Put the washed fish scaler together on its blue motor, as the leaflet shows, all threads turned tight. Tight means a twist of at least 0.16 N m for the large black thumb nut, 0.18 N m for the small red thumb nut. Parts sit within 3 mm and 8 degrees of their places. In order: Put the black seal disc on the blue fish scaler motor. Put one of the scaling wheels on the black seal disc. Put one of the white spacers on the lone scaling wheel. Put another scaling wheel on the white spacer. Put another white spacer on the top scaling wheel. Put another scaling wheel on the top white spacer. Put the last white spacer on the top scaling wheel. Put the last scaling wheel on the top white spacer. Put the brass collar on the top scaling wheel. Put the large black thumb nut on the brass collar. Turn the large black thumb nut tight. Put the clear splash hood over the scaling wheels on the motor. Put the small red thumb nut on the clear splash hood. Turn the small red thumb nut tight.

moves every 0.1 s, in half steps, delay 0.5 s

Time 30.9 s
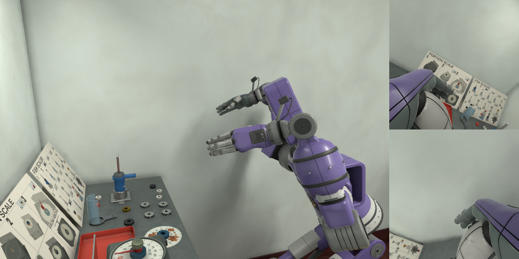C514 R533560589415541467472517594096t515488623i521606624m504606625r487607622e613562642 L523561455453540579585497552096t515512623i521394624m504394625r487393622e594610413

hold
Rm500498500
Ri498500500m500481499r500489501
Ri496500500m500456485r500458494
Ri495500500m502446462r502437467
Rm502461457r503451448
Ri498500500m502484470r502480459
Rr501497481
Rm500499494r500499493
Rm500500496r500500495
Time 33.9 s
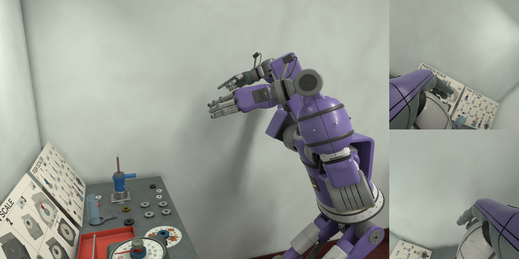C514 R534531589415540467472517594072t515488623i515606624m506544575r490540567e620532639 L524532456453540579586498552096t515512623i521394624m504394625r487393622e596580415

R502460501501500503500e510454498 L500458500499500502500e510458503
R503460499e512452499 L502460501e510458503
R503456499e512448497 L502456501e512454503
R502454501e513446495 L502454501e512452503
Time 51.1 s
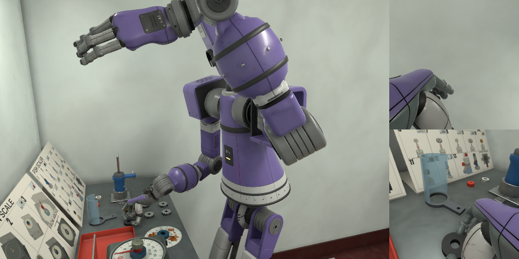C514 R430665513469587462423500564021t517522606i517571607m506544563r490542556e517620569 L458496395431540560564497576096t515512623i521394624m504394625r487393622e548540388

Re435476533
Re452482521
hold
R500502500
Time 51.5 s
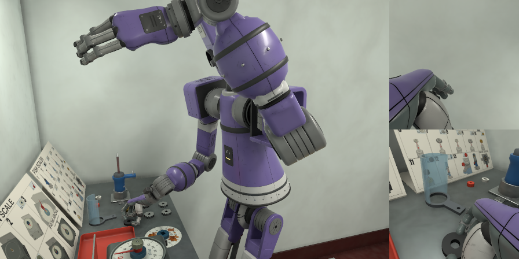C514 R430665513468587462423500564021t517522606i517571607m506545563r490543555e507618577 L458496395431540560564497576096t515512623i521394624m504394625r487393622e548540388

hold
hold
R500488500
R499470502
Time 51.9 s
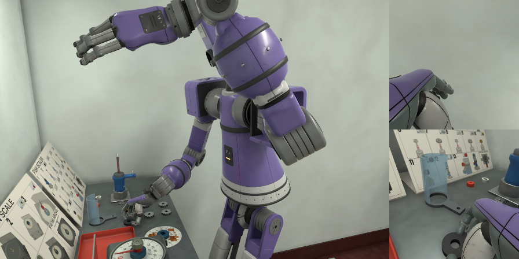C514 R430665513468587462423500564021t517522606i517571607m506545563r490543555e497614582 L458496395431540560564497576096t515512623i521394624m504394625r487393622e548540388

R496434509497504496500e486488515
R494406517496506494500e479482521
R491396529495510493500e477480524
R490398539493512492500
R486400547492512489500
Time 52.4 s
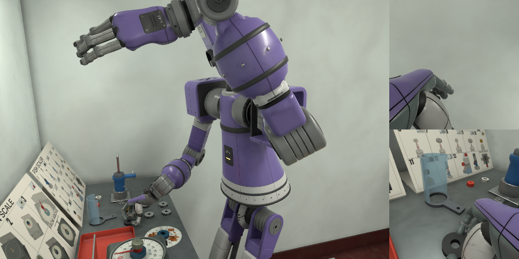C514 R430664513469587462423500564021t516522606i517571607m506545563r490543555e497614583 L458496395431540560564497576096t515512623i521394624m504394625r487393622e548540388

R485404555493512492500
R483408563494512495500e478468536
R483414567497510496500e478462541
R480418573501508498500e484460543
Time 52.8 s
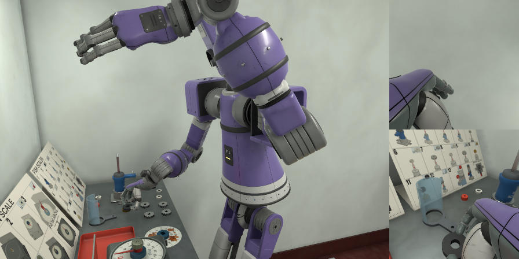C514 R428645518470587461427506569021t516522606i517571607m506545563r490543555e493610588 L458496395431540560565497576096t515512623i521394624m504394625r487393622e548540388

R479424576504506502500e491458547
R478430583506504505500
R479436585507502508500
R476444591509500509500
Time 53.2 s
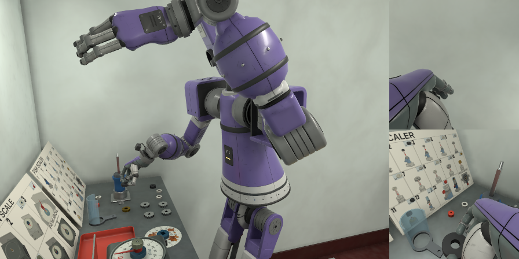C514 R425624530471586459434513574021t516522606i517571607m506545563r490543555e489603595 L458496395431540560565497576096t515512623i521394624m504394625r487393622e548540388

R476456595510500507500
R475480597508500506500
R476504595506500505500e565498518
R483520567505500504500
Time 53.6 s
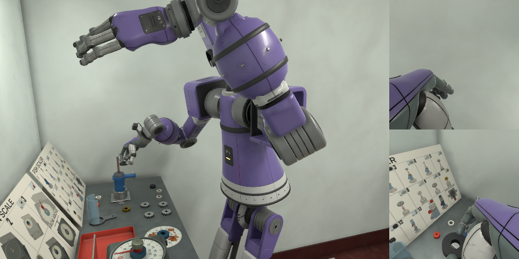C514 R421609547468587462437510577021t516522606i517571607m506545563r490543555e489594606 L458496395431540560565497576096t515512623i521394624m504394625r487393622e548540388

R492524534
R497518512
hold
hold
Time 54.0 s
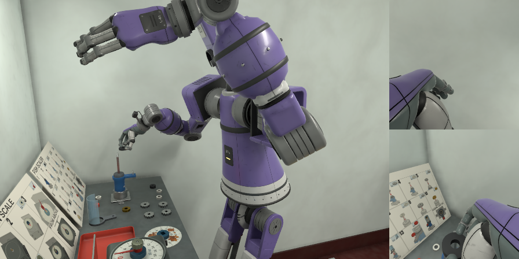C514 R415602567464587467436503577021t516522606i517571607m506545563r490543555e501591612 L458496395431540560565497576096t515512623i521394624m504394625r487393622e548540388

hold
R482500482
R466502468498500499500
R467506471
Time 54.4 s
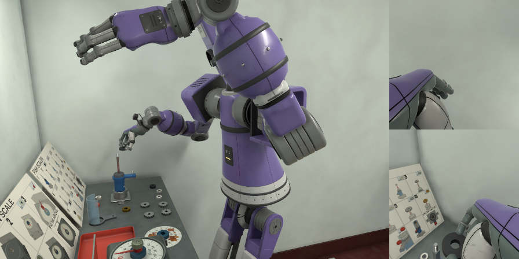C514 R414605574463587468435501576021t516522606i517571607m506545563r490543555e505592612 L458496395431540560564497576096t515512623i521394624m504394625r487393622e548540388

R479508483
R490504493499500502500
R499502497
hold
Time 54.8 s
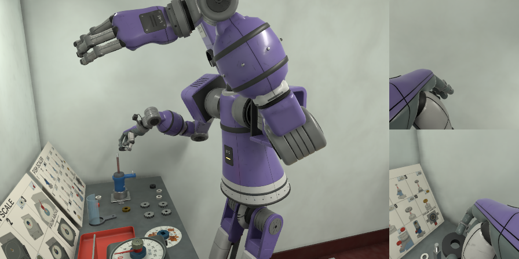C514 R411606572463587468436501576021t516522606i517571607m506545563r490543555e499592611 L458496395431540560564497576096t515512623i521394624m504394625r487393622e548540388

hold
hold
R500502500
R500504500
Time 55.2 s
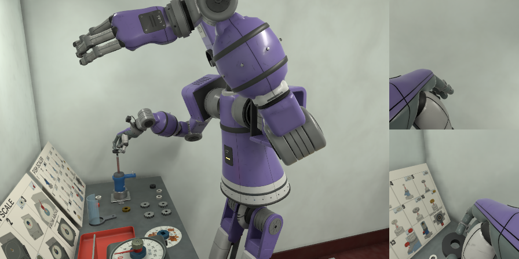C514 R407607569463587467436501577021t516522606i517571607m506545563r490543555e496592610 L458496395431540560564497576096t515512623i521394624m504394625r487393622e548540388

R500508500
R500512500e503496504
R500512500e505498504
R500512500
R500512500498500499500
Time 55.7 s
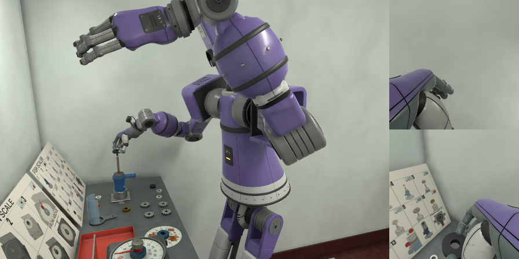C514 R407607568463587467436501577021t516522606i517571607m506545563r490543555e497592610 L458496395431540560565497576096t515512623i521394624m504394625r487393622e548540388

R500512500
R500512500
R500512500
R500510500
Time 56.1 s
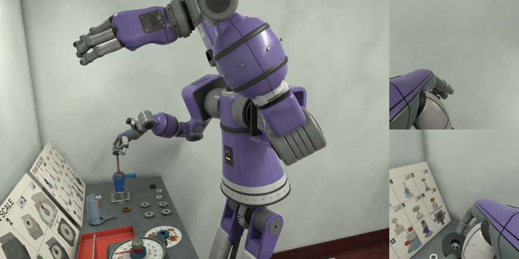C514 R407609568463587467436501577021t516522606i517571607m506545563r490543555e498592610 L458496395431540560564497576096t515512623i521394624m504394625r487393622e548540388

R500510500
R500508500
hold
hold
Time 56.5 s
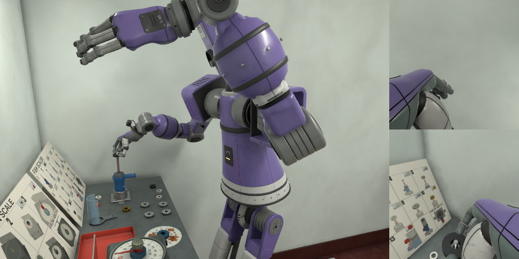C514 R407612568463587467436502576021t516522606i517571607m506545563r490543555e499593610 L458496395431540560564497576096t515512623i521394624m504394625r487393622e548540388

R500518500
R500538500
R500550500
R500556500e519512493
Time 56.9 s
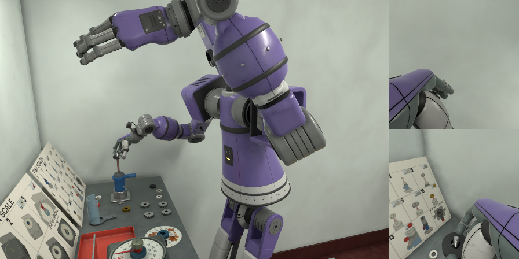C514 R407614568463587467436502576021t516522606i517571607m506545563r490543555e499594610 L458496395431540560564497576096t515512623i521394624m504394625r487393622e548540388

R502560501e519510493
R502560501502500501500
R500542500
R500522500
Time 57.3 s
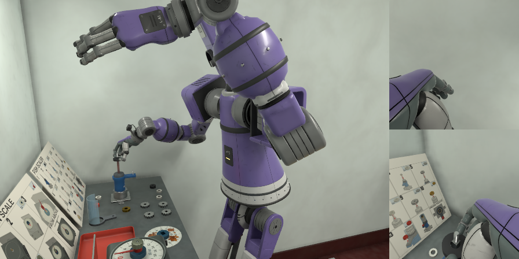C514 R407619568463587467436502576021t516522606i517571607m506545563r490543555e502596608 L458496395431540560564497576096t515512623i521394624m504394625r487393622e548540388

R500508500
hold
hold
hold
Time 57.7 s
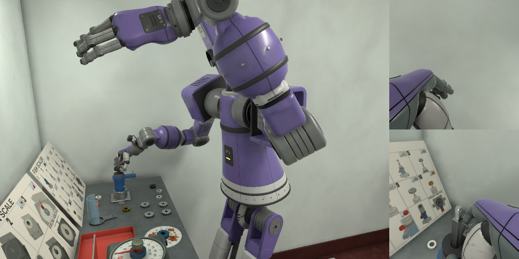C514 R407631569463587467436501576021t516522606i517571607m506545563r490543555e505599606 L458496395431540560565497576096t515512623i521394624m504394625r487393622e548540388

Rt500503499i501496499
Rt501500500i500499500
Rt500499500i500501500
R502498501t500498500i500502500
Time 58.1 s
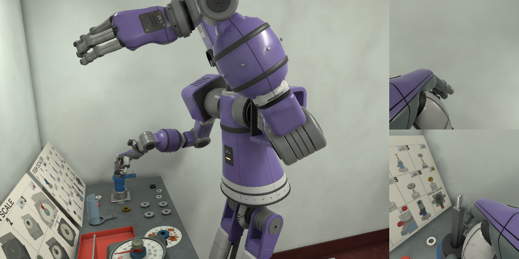C514 R407633568463587467436501576021t516522606i517571608m506545563r490543555e505599606 L458496395431540560564497576096t515512623i521394624m504394625r487393622e548540388

R510496507t499497500i500502500
R523492513t498497500i499503500
R550484526493502505500t499495502i499506501m500499504r500499504
R576478537487506514500m500499507r500499505e610484511
R593484532482510518500m500499507r500499505e637486493
R598496518482512518500m500500506r500499505e645490470
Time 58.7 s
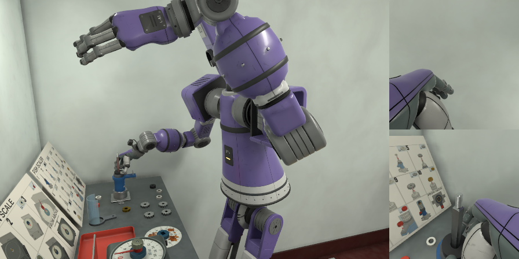C514 R409632569463587467436501576025t516519607i517574608m506545563r490543555e506599606 L458496395431540560564497576096t515512623i521394624m504394625r487393622e548540388

R592520498486512515500m500500504r500499505
R578542476492510512500m500500503r500499504
R561558456499510502500e565522429
R546564442505510494500e525520459
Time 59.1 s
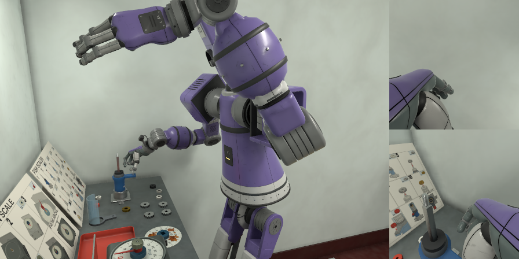C514 R422629575455581462438503579032t515515608i516579609m506543570r490542560e527596608 L458496395431540560565497576096t515512623i521394624m504394625r487393622e548540388

R529566432511508487500r500500501e486534464
R516564426516506481500e464548465
R504562422515504478500e443554461
R492556425513504482500e433552463
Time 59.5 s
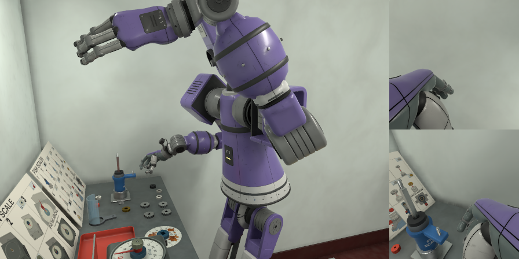C514 R440638569446575462446503584032t515515608i516579609m506543574r490540565e550598594 L458496395431540560564497576096t515512623i521394624m504394625r487393622e548540388

R485548444508502488500e436538476
R484536470e458520491
R488518488
hold
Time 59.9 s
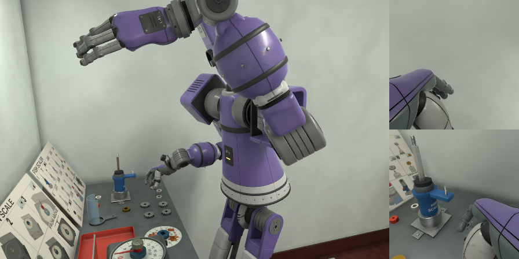C514 R443650556453584472449501586032t515515608i516579609m506543574r490540566e544607586 L458496395431540560564497576096t515512623i521394624m504394625r487393622e548540388

hold
hold
R500516500
R500530500
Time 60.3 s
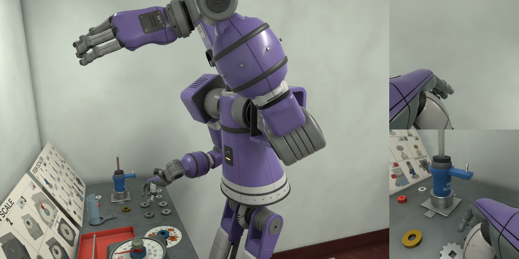C514 R440658548457587475450500587032t515515609i516579609m506543574r490540566e535613583 L458496395431540560564497576096t515512623i521394624m504394625r487393622e548540388

R500534500
R500526500
R502518501
R502510501
hold
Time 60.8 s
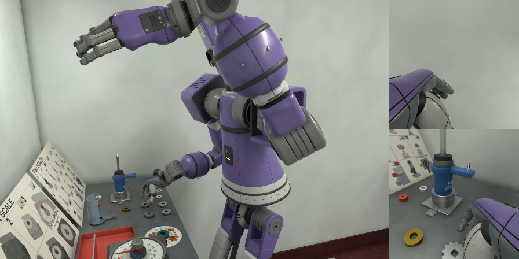C514 R440661548457587475450500587032t515515609i516579609m506543574r490540566e535613582 L458496395431540560564497576096t515512623i521394624m504394625r487393622e548540388

R500504500
hold
hold
Rt500504498i500495499
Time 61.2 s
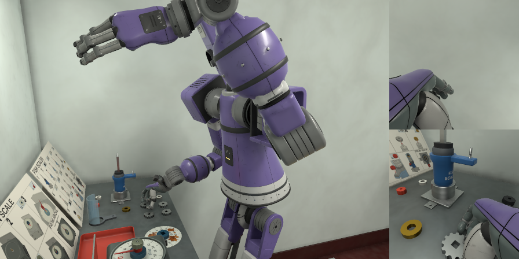C514 R440665548457587475450500587032t516515608i516579609m506543574r490540566e535613581 L458496395431540560564497576096t515512623i521394624m504394625r487393622e548540388

R500504500
hold
Rt501505500i501495500
Rt500499500i501495500
Rt500500499i500499500
Rt500503499i500498499m500500499r500500499
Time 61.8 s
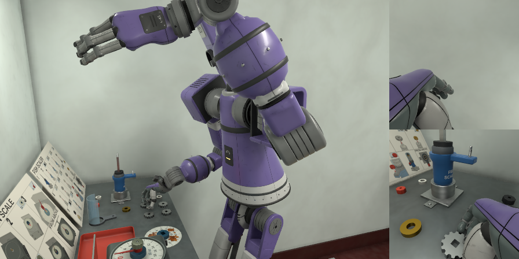C514 R440665548457587475450500587026t516518606i516575608m506543574r490540566e535613581 L458496395431540560564497576096t515512623i521394624m504394625r487393622e548540388

Rt500506499i500496498m500500497r500500497
R500502500t501506499i501495498
Rt500504500m500500497r500500497
Rt500502500i500498500m500500497r500500497
R500502500m500500497
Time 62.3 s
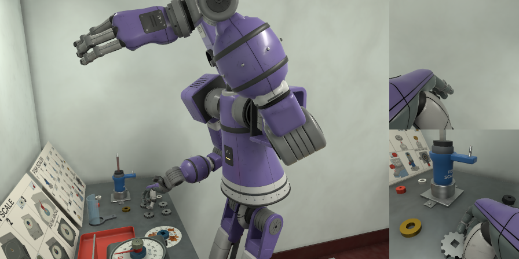C514 R440665548457587475450500587025t516518606i517573608m506543574r490540566e535613581 L458496395431540560564497576096t515512623i521394624m504394625r487393622e548540388

Rm500500497r500501497
Rt500503499i501497499m500501498
Rt500504499i501496499m500501498r500501498
Ri501495499m500501498r500501498
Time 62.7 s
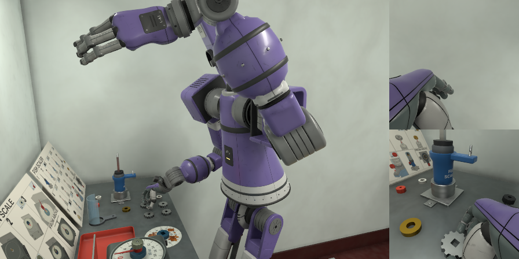C514 R441666548457587475450500587024t517520606i517573607m506543570r490540563e535613581 L458496395431540560564497576096t515512623i521394624m504394625r487393622e548540388

Rt500505499m500500498r500501498
R498496499t500506499i501494499m500500498r500501498
R496482498
R488456497m500501499e488500507
R481428493502500501500t500504499i500496499e478502509
R474410490503498499500t500503499m500500501r500500501e468508502
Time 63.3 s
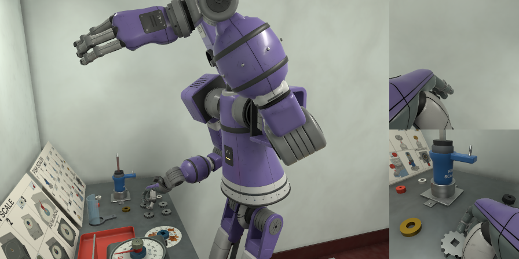C514 R441666548457587475450500587024t517520606i517573607m506545565r490542558e535613581 L458496395431540560564497576096t515512623i521394624m504394625r487393622e548540388

R466404488503496499500t500504499e456514494
R459412484503496499500t500505499i500495498e442518487
R449416482504496502500i501494498m500500499r500500499e425518480
R443422484502496501500t501506498i501493498e417514478
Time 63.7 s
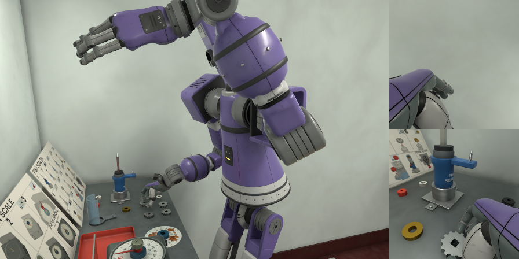C514 R439659547457587475450500587024t516520607i517573608m506545563r490543556e533613582 L458496395431540560565497576096t515512623i521394624m504394625r487393622e548540388

R441422489502494501500t501507498e414510481
R443418499502492501500e415502488
R449416509500492500500e419494497
R454412522497492501500e423486507
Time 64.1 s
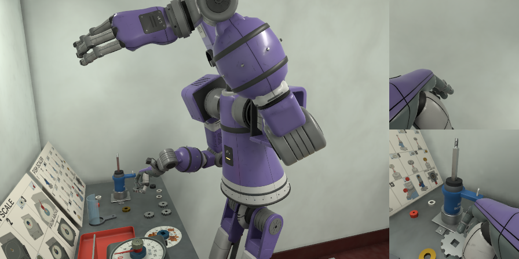C514 R431640544458587476448499586024t516520607i516573608m506545564r490543557e521617579 L458496395431540560564497576096t515512623i521394624m504394625r487393622e548540388

R460416536498490499500e432480516
R466424552498490499500e446476525
R468432567497490501500e462474533
R475462579497492501500e492480539
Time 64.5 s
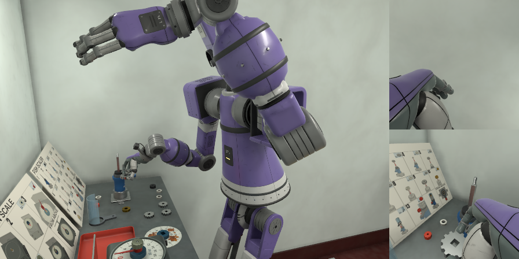C514 R419623543459588475444497583024t516520607i516573608m506545563r490543556e502617576 L458496395431540560564497576096t515512623i521394624m504394625r487393622e548540388

R483496585498494499500e525488536
R489518573e540496528
R495524547e535500515
R498522521e523504507
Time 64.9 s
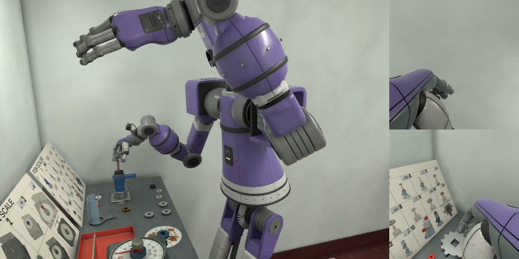C514 R410604553461587470438499578024t517520607i516573608m506545563r490543556e491613581 L458496395431540560565497576096t515512623i521394624m504394625r487393622e548540388

hold
hold
R500498500
hold
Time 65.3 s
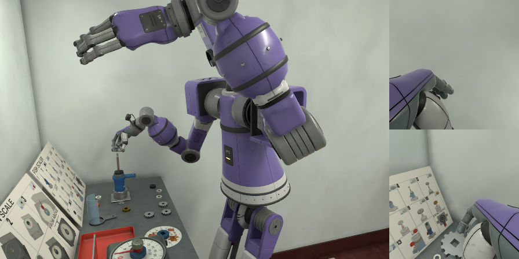C514 R407605567462587468436500576024t517520607i516573608m506545563r490543556e496611587 L458496395431540560565497576096t515512623i521394624m504394625r487393622e548540388

R500502500499500502500
R500504500498500504500
R502506501
R502508501
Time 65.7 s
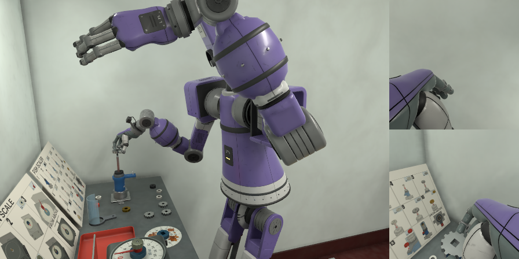C514 R407607569462587468436500577024t517520607i516573608m506545563r490543556e498611588 L458496395431540560564497576096t515512623i521394624m504394625r487393622e548540388

R500512500
R501512498
R501512498
R500510500
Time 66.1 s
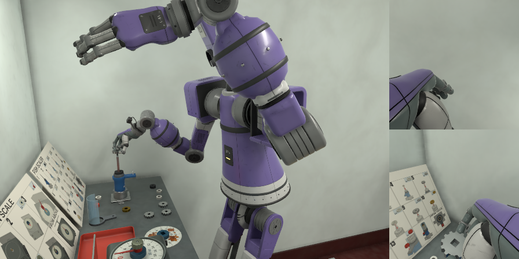C514 R407608569461586468436500577024t517520607i516573608m506545563r490543556e499612587 L458496395431540560564497576096t515512623i521394624m504394625r487393622e548540388

R500512500
R500512500
R500510500
R500510500
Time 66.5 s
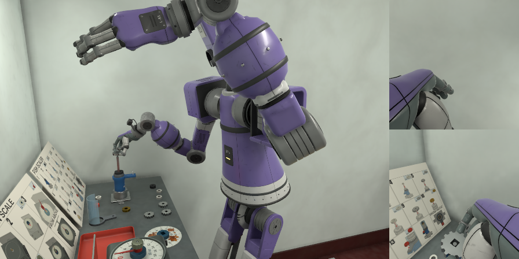C514 R408610569461586468436500577024t517520607i516573608m506545563r490543556e501613587 L458496395431540560564497576096t515512623i521394624m504394625r487393622e548540388

R500510500
hold
hold
hold
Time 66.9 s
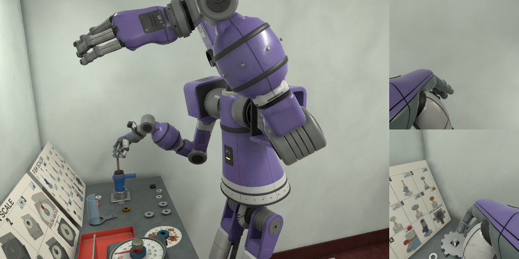C514 R407613569461586468436500577024t517520607i516573608m506545563r490543556e502613586 L458496395431540560564497576096t515512623i521394624m504394625r487393622e548540388

R500516500
R500532500
R502544501
R503548499
R502554501498500499500
